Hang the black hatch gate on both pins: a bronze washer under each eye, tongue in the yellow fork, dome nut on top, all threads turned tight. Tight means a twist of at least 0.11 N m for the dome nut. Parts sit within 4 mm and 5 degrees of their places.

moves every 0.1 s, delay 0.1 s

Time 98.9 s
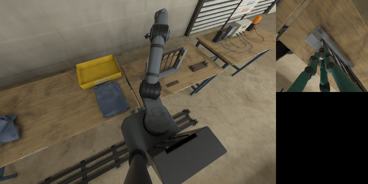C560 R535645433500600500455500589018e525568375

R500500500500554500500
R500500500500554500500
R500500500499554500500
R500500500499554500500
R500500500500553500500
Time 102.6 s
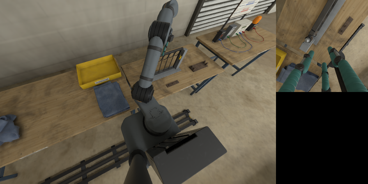C560 R542631417500600500598500521050e522559362

done
